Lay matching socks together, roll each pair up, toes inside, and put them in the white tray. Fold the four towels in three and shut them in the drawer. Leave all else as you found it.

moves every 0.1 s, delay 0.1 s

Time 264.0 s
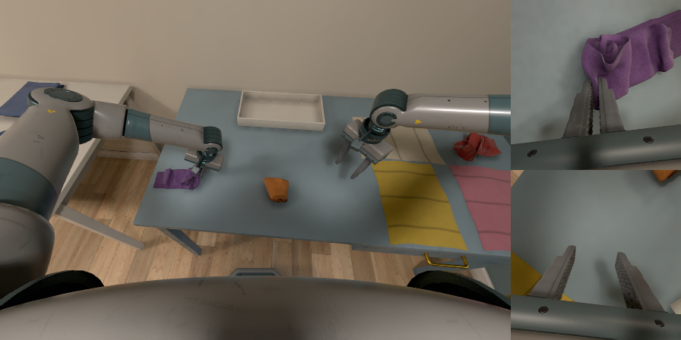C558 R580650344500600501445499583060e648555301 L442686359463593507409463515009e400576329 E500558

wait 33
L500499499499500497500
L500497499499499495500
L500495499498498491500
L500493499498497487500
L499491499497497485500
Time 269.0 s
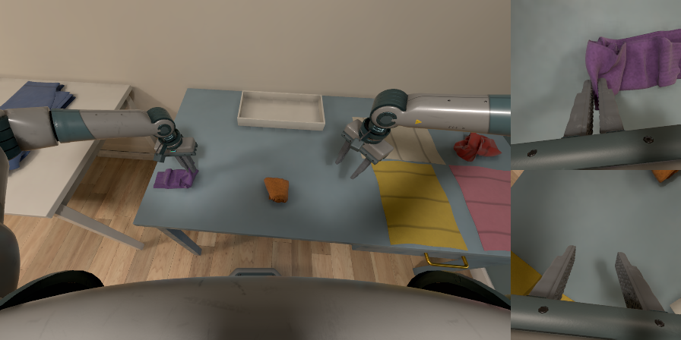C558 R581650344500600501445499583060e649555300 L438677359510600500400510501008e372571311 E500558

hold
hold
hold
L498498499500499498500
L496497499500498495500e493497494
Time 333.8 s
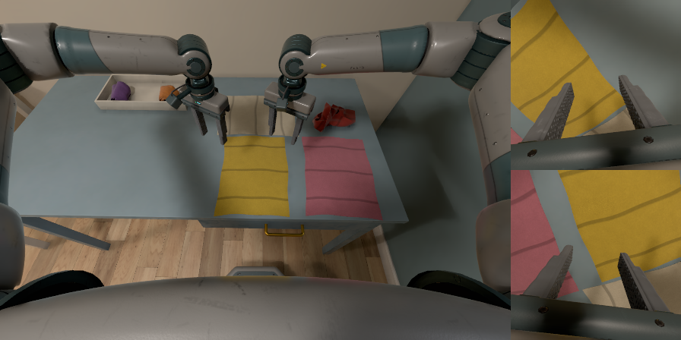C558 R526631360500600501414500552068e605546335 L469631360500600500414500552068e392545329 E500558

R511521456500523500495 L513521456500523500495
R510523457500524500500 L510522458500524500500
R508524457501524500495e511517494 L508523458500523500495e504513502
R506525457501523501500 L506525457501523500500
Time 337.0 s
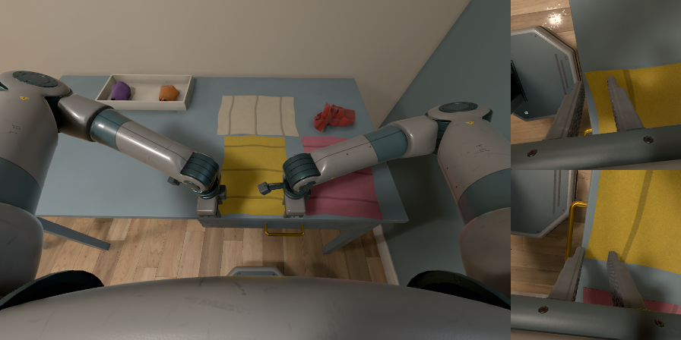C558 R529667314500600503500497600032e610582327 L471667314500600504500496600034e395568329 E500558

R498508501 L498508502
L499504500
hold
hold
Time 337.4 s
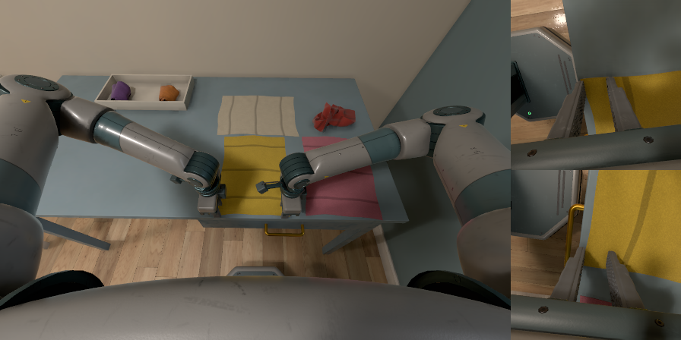C558 R528671314500600500500500600032e609584326 L470671315500600500500500600032e394569328 E500558

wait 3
R500500499
R500501499 L500500499
R500502499 L500501499
R500502499 L500502499
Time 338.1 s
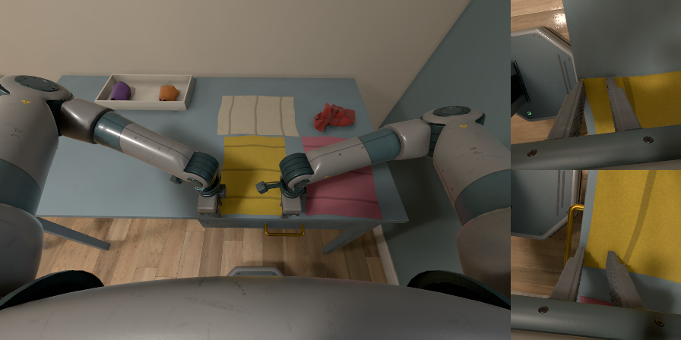C558 R528672314500600500500500600032e609584326 L470672315500600500500500600032e394569328 E500558

R500502499 L500502499
L500503499
R500502500500500500495 L500503500500500500496
R500502501 L500502501
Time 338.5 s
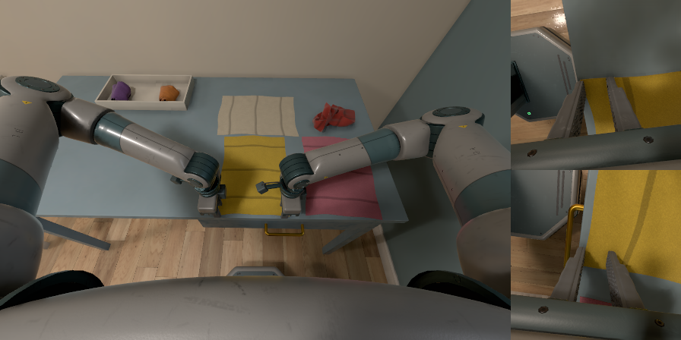C558 R528672315500600500500500600030e609584327 L470672315500600500500500600032e394569329 E500558

R500501502499500500495 L500502502500500500490
R500501503 L500501503
R500501503500500500494 L500501503500500500494
R501501503 L500502504
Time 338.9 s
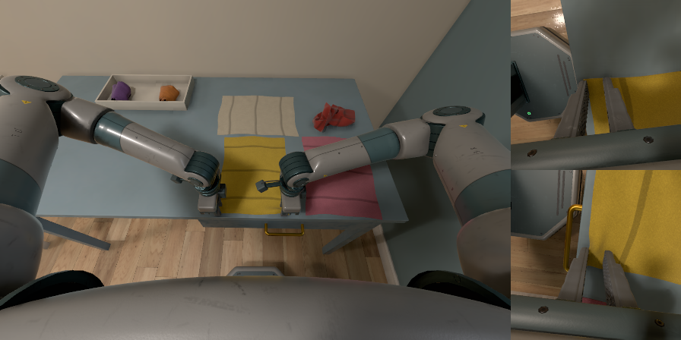C558 R528672316500600499500501600017e609584327 L470672316500600500500500600017e394569329 E500558

R501501503500500500494 L500501503500500500494
R501501503 L500501504
R501501503500500500496 L500501504500500500496
R501501503 L500502504
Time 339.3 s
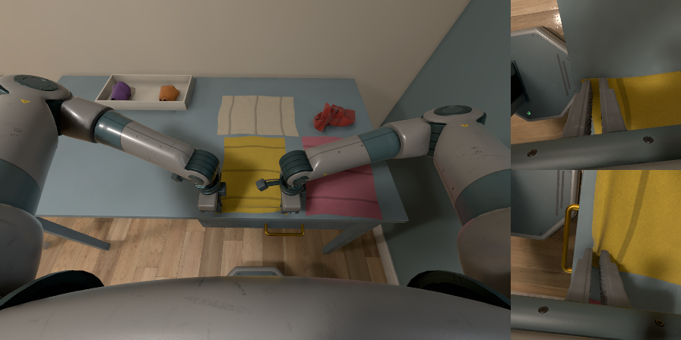C558 R528672316500600499500501600006e609583327 L470672317500600500500500600006e394569329 E500558

R501502503500500500495 L499502503500500501495
R501501503 L499501503
R501501503
hold
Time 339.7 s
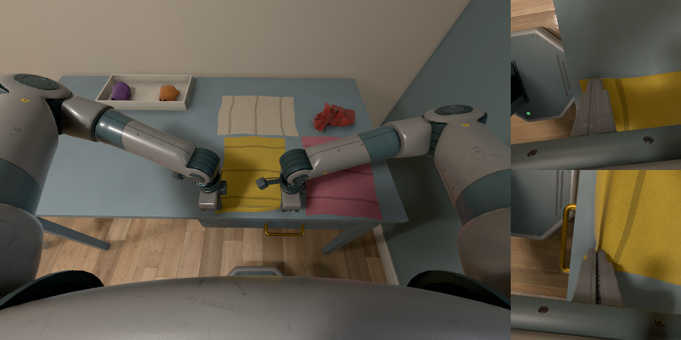C558 R528672317500600499500501600002e609583327 L470672318500600500500500600000e395568329 E500558

R501502501 L499502501501500500500
hold
hold
hold
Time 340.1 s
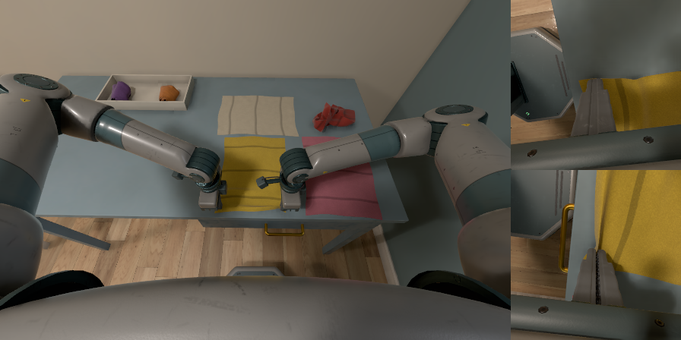C558 R528672318500600499500501600002e609583327 L470672318500600500500500600000e395568329 E500558

L500498501500500500507
L499497501500499500519
L500496502
L500495501500499500518
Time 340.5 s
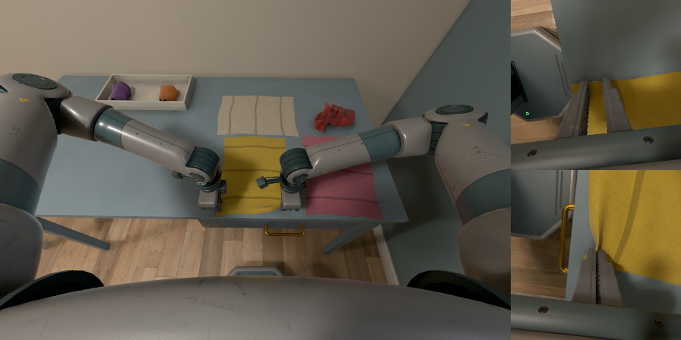C558 R528672318500600499500501600002e609583327 L470672319500600500500500600019e394568329 E500558

hold
L501498500
L501501500
L501503500
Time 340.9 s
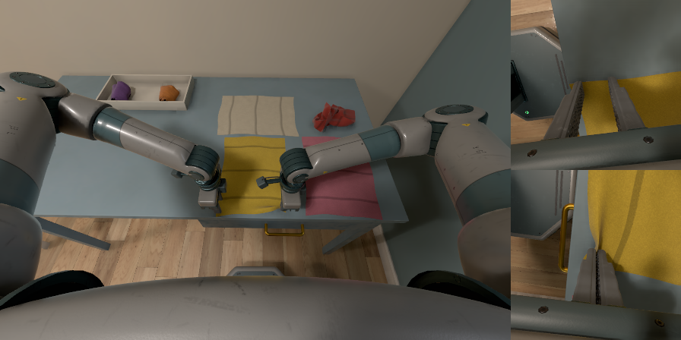C558 R528672318500600499500501600002e609583327 L470671319500600500499500600037e394567329 E500558

hold
L500501499
hold
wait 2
L500500499
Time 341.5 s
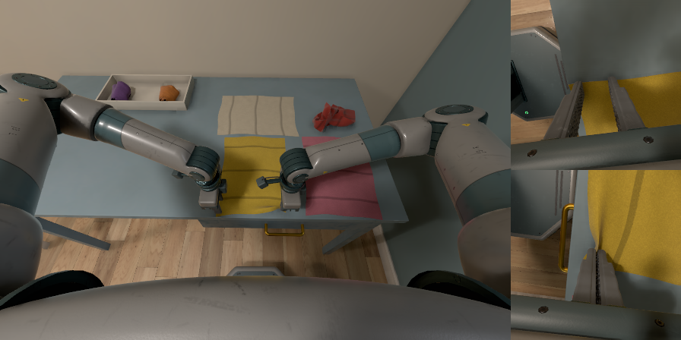C558 R528672318500600499500501600002e609583327 L470671319500600500499500600037e394568329 E500558

L500501499
L500502499
L500503499
L500503499
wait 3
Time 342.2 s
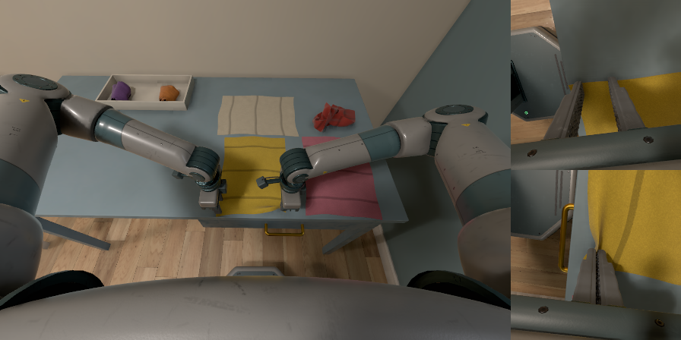C558 R528672318500600499500501600002e609583327 L470672319500600500499500600037e394568329 E500558

L500503499500500500496
L500502499
L500502499500500500497
hold
L500502499500500501496
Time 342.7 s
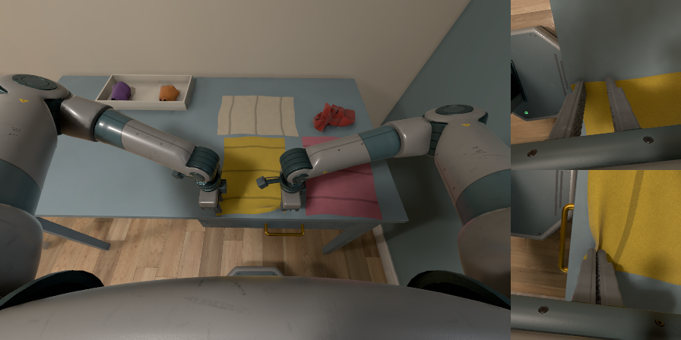C558 R528672318500600499500501600002e609583327 L470672319500600500499500600031e394568329 E500558

hold
L500502499500500500494
L500503499500500500500
L500502499500500500494
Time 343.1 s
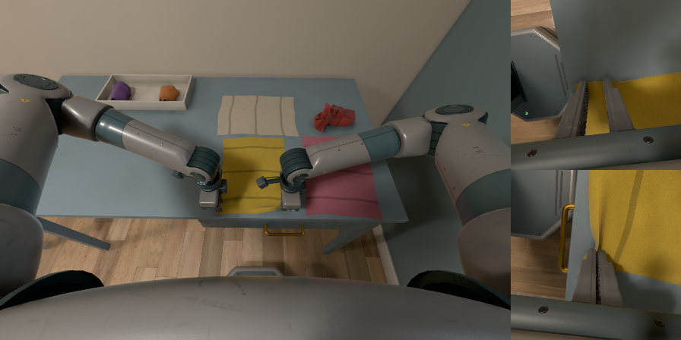C558 R528672318500600499500501600002e609583327 L470672319500600500499500600022e395568329 E500558

hold
L500502499500500500493
hold
L500503499500500500495
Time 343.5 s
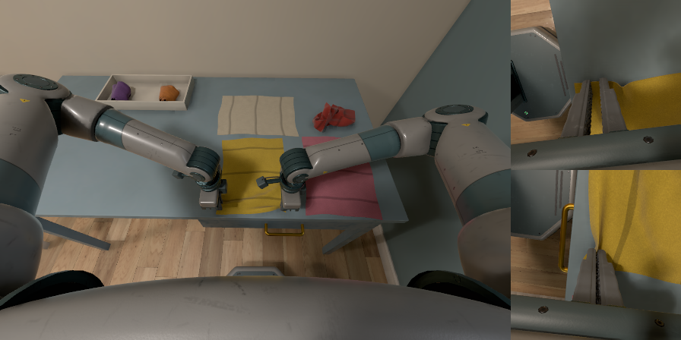C558 R528672318500600499500501600002e609583327 L470672319500600500499500600012e394568329 E500558

hold
L500502499500500500495
L500502499500500501495
hold
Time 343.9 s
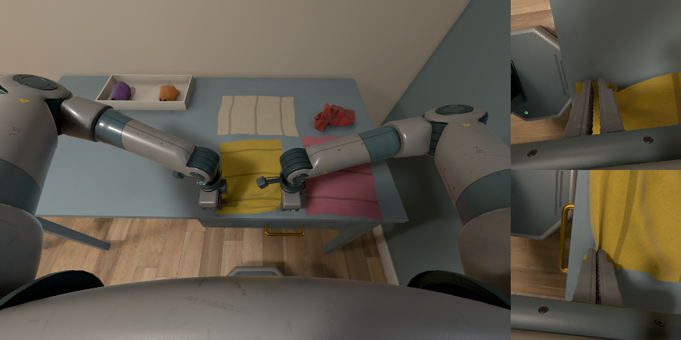C558 R528672318500600499500501600002e609583327 L470672319500600500499500600009e394568329 E500558

hold
L500503499
hold
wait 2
L499502499500500500510
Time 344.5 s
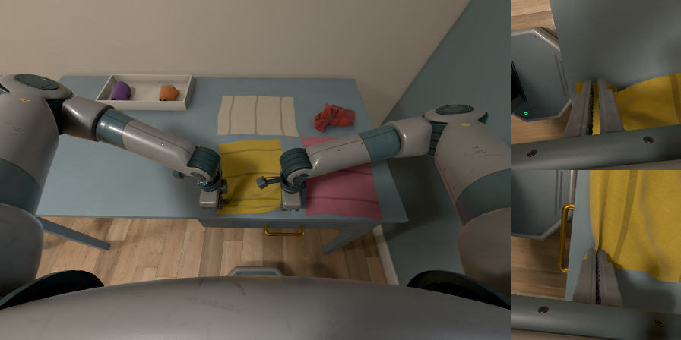C558 R528672318500600499500501600002e609583327 L470672319500600500499500600009e395568329 E500558

L499502499500500500507
hold
L500501499
L500501499500500500508
hold
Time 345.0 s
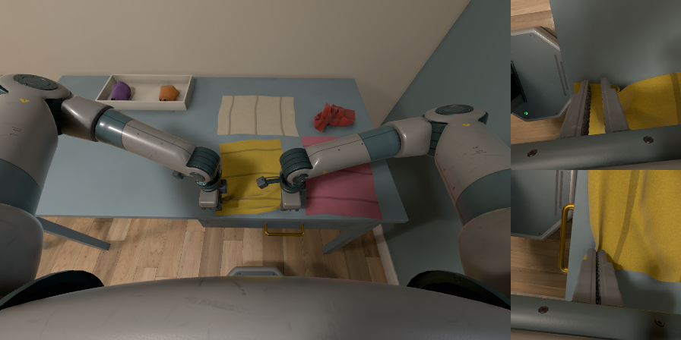C558 R528672318500600499500501600002e609583327 L470672319500600500500500600016e394568329 E500558

hold
hold
L500502499500500500509
hold
